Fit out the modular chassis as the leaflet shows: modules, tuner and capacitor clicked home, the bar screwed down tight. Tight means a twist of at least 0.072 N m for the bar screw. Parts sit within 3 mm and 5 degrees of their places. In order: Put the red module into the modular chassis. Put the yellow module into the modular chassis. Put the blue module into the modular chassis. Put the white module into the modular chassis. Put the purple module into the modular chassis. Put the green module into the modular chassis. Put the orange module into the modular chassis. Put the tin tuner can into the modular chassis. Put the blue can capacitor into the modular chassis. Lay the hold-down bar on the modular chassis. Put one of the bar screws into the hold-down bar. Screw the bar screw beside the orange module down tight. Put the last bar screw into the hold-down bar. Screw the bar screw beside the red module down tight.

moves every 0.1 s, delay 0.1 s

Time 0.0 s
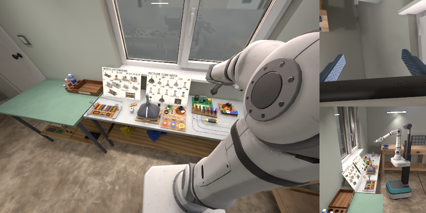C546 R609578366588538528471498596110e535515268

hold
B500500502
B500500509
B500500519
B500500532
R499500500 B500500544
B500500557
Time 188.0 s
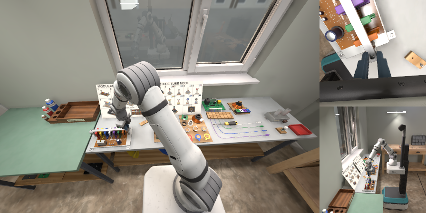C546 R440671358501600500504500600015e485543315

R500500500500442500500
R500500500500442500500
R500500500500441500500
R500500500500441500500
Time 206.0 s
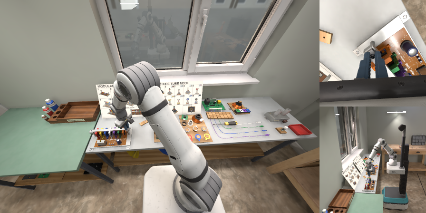C546 R440671358501600499450500413008e485543315

R500500501501500500510
R500500501501500500507
hold
hold
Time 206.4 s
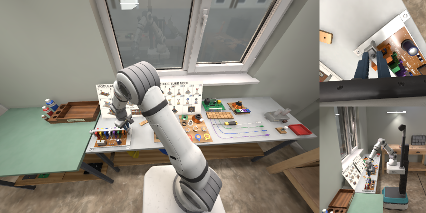C546 R440671358501600500450500413017e485543315

R500500500500496500500
R500500500500476500500
R500500500500455500500
R500500500500443500500
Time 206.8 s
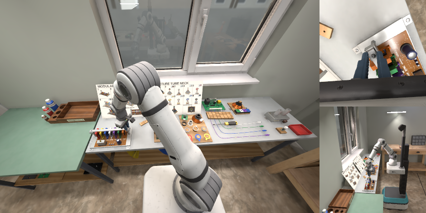C546 R440671358500600500479500402015e485543315

R500500500500441499500
R500500500500441499500
R500500499500441500500
R501500500499441500500
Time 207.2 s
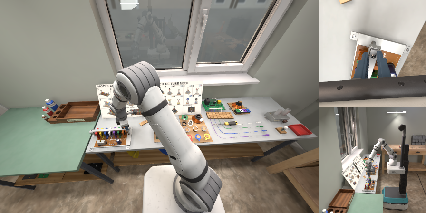C546 R440671358500600500558500419015e485543315

R501500500500441500500
R500500500500441500500
R500500500500441500500
R500500500500441499500
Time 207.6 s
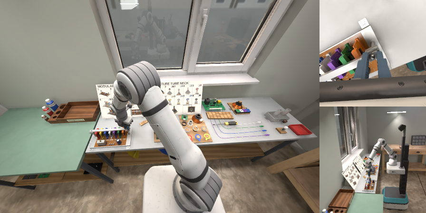C546 R440671358500600500599500488015e485543315

R500500500500445499500
R499500500500464500500
R500500500500485500500
hold
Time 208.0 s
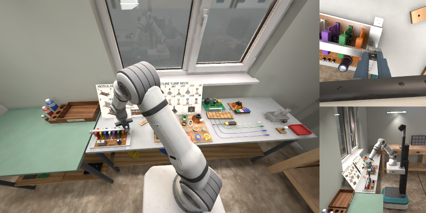C546 R440671358500600500592500540015e485543315

hold
R500500500500500500485
hold
hold
hold
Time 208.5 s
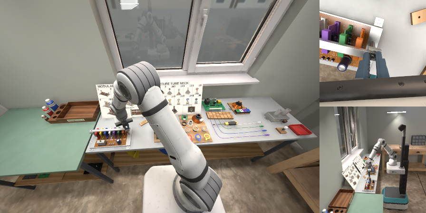C546 R440671358501600500591500541008e485543315

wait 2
R500500500500501500500
R500500500500504500500
R500500500500507500500
R500500500500500500500
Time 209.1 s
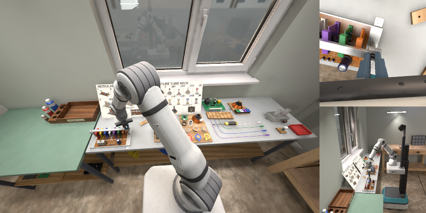C546 R440671358501600500593500537008e485543315

hold
hold
hold
hold
R500500500500522500500
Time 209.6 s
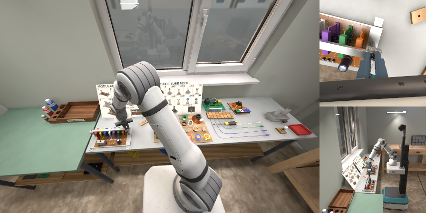C546 R440671358501600500592500539008e485543315

R500500500500545500500
R500500500500558500500
R500500500500559500500
R499500500500559501500
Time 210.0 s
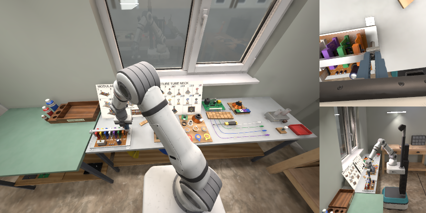C546 R440671358501600500598499479008e485543315

R499500500500559501500
R499500500500559501500
R499500500501559500500
R499500501501559500500
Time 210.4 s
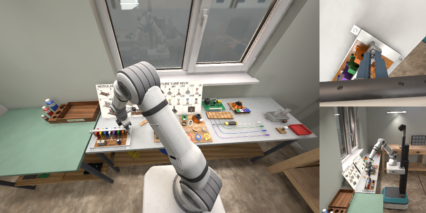C546 R440671358500600499551499414008e485543315

R499500501500559500500
R500500501500559501500
R500500501501555500500
R500500501501536500500
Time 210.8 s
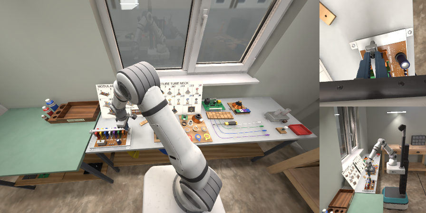C546 R440671358500600499471499404008e485543315

hold
hold
R500500501500500500500
R500500501500500500514
hold
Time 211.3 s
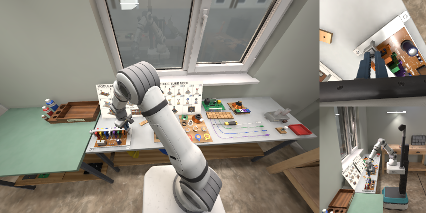C546 R440671358501600499451500413008e485543315

hold
hold
hold
hold
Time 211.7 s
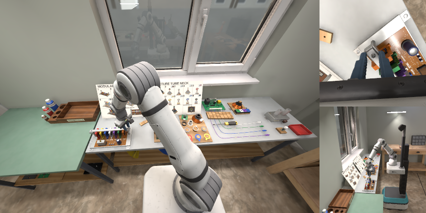C546 R440671358501600500451500413022e485543315

R501487501500496500500
R504475504500490500500
R514478513500475500500
R523492522500460500500
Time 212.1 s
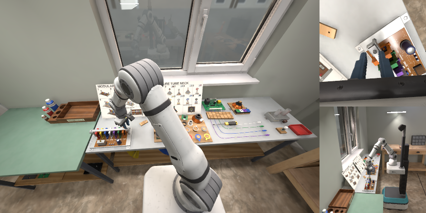C546 R442664361500600500466500406022e489540314

R525503527500452500500
R523505525500450500500
R521506522500450500500
R520506521500450500500
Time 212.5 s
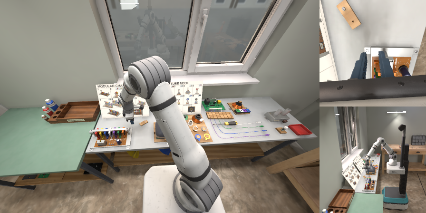C546 R451666370500600499534500406022e493541319

R520506521501450499500
R520506520501449499500
R520506521501449500500
R522506522500450500500
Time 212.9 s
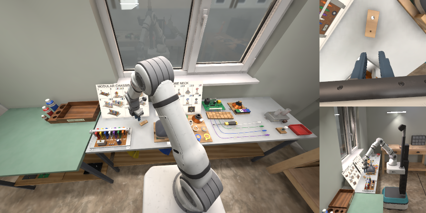C546 R460668379500600500587500451022e496543325

R523510523500451500500
R522515523500453499500
R515521517501464499500
R508523509501477500500
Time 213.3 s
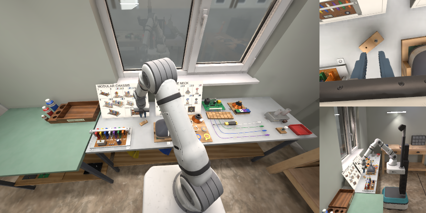C546 R468674387500600500599500511022e499547331

R502516502500489500500
hold
R500500500
hold
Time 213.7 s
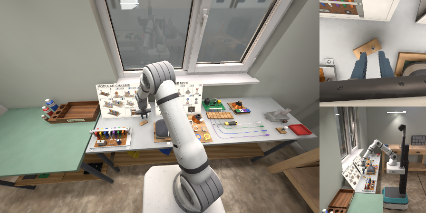C546 R468678388500600500598500521022e498550334

R500501500
R500509500
R501518499501500500500
R501523499
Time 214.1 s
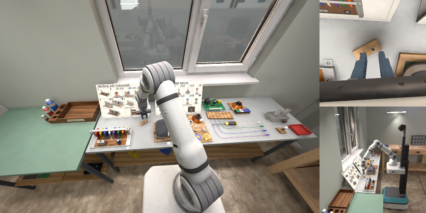C546 R469682388500600500598500521022e498552335

R501521499
R500516500
R500511500500501500500
R500506500
